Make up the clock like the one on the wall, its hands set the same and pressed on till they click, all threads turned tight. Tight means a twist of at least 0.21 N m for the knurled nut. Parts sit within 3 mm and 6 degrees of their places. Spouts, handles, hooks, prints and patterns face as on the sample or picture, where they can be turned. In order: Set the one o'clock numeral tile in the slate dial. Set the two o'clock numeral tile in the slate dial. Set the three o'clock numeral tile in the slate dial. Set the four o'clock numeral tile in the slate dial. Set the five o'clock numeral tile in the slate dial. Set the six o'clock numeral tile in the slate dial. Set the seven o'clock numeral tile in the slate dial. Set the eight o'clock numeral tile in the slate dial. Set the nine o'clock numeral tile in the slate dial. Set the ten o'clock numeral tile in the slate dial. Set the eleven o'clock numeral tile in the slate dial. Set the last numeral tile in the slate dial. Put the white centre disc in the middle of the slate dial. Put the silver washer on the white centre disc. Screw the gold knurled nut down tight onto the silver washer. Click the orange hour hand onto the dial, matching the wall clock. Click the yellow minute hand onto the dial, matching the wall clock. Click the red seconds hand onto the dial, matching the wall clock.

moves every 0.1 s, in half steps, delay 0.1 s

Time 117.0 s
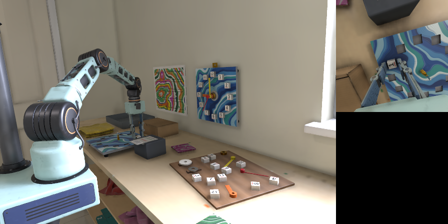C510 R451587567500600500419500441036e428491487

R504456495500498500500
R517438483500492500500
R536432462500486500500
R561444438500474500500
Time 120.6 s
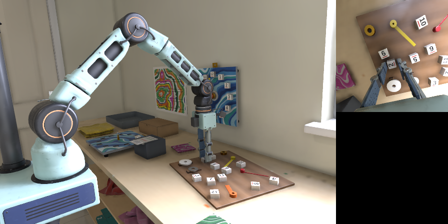C510 R532591484500600499537499407036e473469447

hold
hold
hold
hold
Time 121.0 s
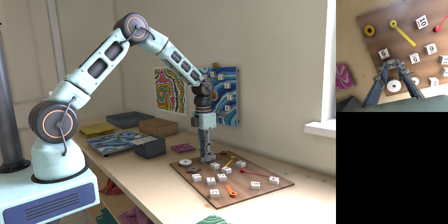C510 R533591484500600499537499407025e473469447

hold
R500496500
R500478500
R499456502500502500500
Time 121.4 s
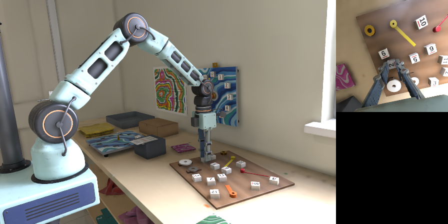C510 R533591484500600499537499407024e473469447

R491432508500506500500
R479418516500512500500
R454420537500524500500
R429434558500536500500
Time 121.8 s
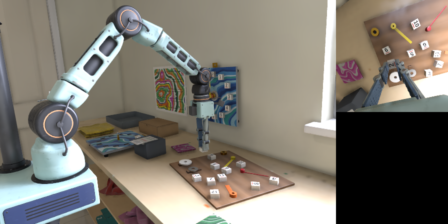C510 R530577486501600500533500405024e467463444

R412460576499542502500
R405482582500544503500
R403496581502544501500
R400500581500544500500
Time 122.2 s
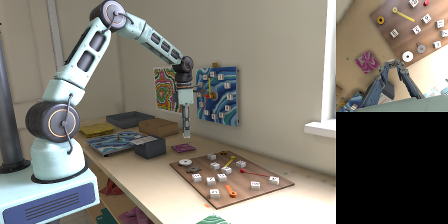C510 R515568498500600500508500400024e455458448

R402500582500544500500
R403500584502546501500
R402500582502544501500
R402500582502544501500
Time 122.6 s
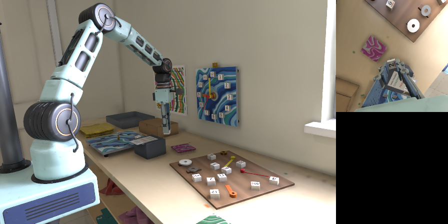C510 R491567518500600500470500405024e444459455

R402502582500544500500
R402502582500544500500
R403508581503544500500
R408516578503542500500
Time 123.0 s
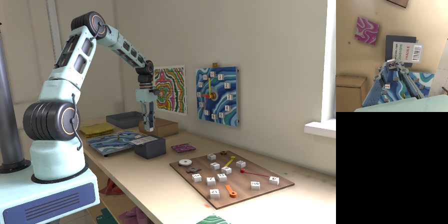C510 R469568536500600499441500419024e434463464

R420530566502536501500
R436542553502528501500
R461548532502518501500
R479548519
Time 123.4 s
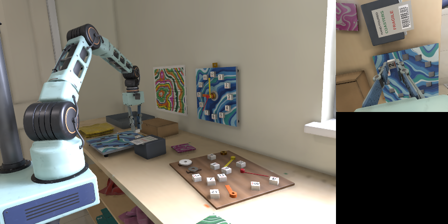C510 R451574551500600500421500438024e425471474

R494538508500502500500
R499524502
hold
R501504498
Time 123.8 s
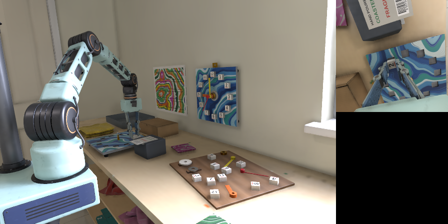C510 R448582553500600500419500441024e424476477

hold
R500500500
R500500500
R501508498
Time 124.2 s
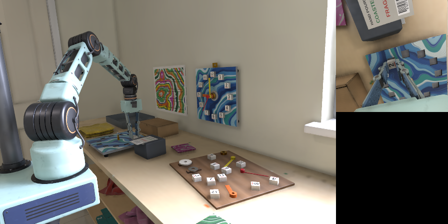C510 R448582553500600500419500441024e424476477

R503516500
R503516500
R500512500
R500508500
